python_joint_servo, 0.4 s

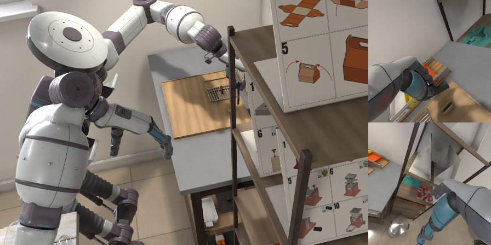R joints 131 82 -37 137 -73 110 -124, 383 -341 1305, 0 0 -100, 100 0 0, 119, tips 21 -14 152, 30 130 154, 6 130 155. L joints 129 72 -94 126 64 -70 57, 668 296 1018, 0 1 -100, -100 3 0, 1, tips 21 -48 153, 33 -70 155, 9 -70 154. Torso joints 396. Base. Camera 613 -1042 2038, -11 73 -67, 99 5 -10
right.servo_j([2.278, 1.435, -0.648, 2.385, -1.269, 1.929, -2.166])
right.gripper.move(0.119)
right.move_thumb(0.021, -0.014, 0.152)
right.move_index(0.030, 0.130, 0.154)
right.move_middle(0.006, 0.130, 0.155)
left.servo_j([2.256, 1.250, -1.646, 2.192, 1.115, -1.224, 0.997])
left.gripper.move(0.001)
left.move_thumb(0.021, -0.048, 0.153)
left.move_index(0.033, -0.070, 0.155)
left.move_middle(0.009, -0.070, 0.154)
torso.move(0.396)
base.move(0.000, 0.000, 0.000)

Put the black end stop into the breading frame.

left.servo_j([2.224, 1.211, -1.624, 2.035, 1.295, -1.043, 0.581])
left.gripper.move(0.000)
left.move_thumb(0.026, -0.085, 0.135)
left.move_index(0.030, -0.051, 0.147)
left.move_middle(0.007, -0.053, 0.145)
